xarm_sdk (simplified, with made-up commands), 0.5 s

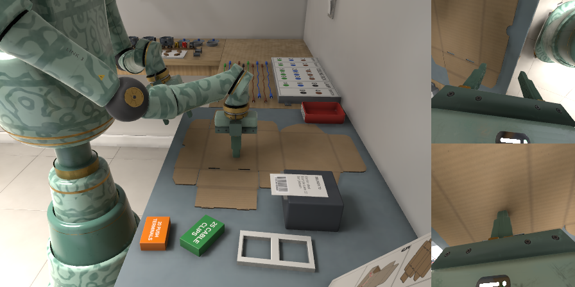R 476 17 15, 2 0 -100, 100 0 2, 0. L 286 138 63, 34 0 -94, -94 -1 -34, 70. Base. Camera 506 -801 518, -9 86 -50, 100 10 -2
right.set_servo_cartesian([475.8, 16.7, 15.0, 179.1, 0.0, 90.3])
right.set_gripper_position(0)
left.set_servo_cartesian([286.3, 137.7, 63.4, -160.4, 0.1, -89.4])
left.set_gripper_position(541)
base.move(0.0, 0.0, 0.0)

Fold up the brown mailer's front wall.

right.set_servo_cartesian([423.1, 16.4, 7.7, 179.5, 0.0, 90.3])
left.set_servo_cartesian([273.5, 133.4, 45.9, -160.4, 0.1, -89.2])
base.move(0.0, -0.1, 0.0)
